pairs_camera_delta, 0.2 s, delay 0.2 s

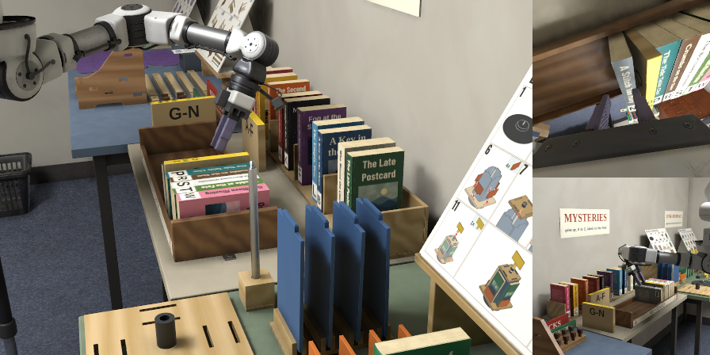R -104 -73 1538, -40 91 8, 25 20 -95, 39. Base. Camera 630, -2 -93 -37

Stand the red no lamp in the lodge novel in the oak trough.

position x=+2 y=-35 z=+74 rotation rx=+5.4 ry=+3.4 rz=-14.0 | base forward=+0 left=+0 turn_left=+0.0
